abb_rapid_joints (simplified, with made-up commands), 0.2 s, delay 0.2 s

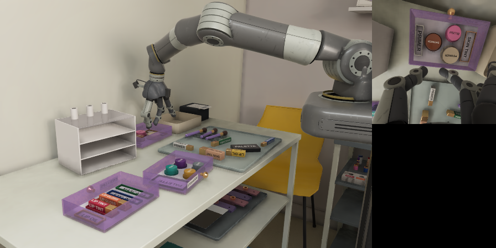R joints -26 74 -66 75 48 77 29, 757 -105 96, 13 -5 -99, -6 -100 4, 27, tips 0 -27 176, 30 123 158, 0 23 178, -30 120 161. Torso joints 775. Base. Camera 91 1086 460, 38 -88 -26, -92 -40 1
MoveAbsJ [-26.0,73.6,-65.9,74.8,48.4,76.8,29.0], v10, fine, tool0;
g_MoveTo 26.9;
Set_thumb [0.0,-27.4,175.7];
Set_index [30.3,123.2,158.1];
Set_middle [0.0,22.7,177.6];
Set_ring [-30.3,119.8,161.3];
Set_torso [775.2];
Set_base [0.0,0.0,0.0];

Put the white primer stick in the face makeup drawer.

MoveAbsJ [-36.2,68.7,-67.2,97.7,56.8,67.3,25.3], v500, fine, tool0;
g_MoveTo 20.7;
Set_thumb [0.0,-25.5,174.9];
Set_index [30.3,122.6,158.1];
Set_middle [0.0,20.9,177.5];
Set_ring [-30.3,123.5,157.9];
Set_base [-0.1,0.0,0.0];
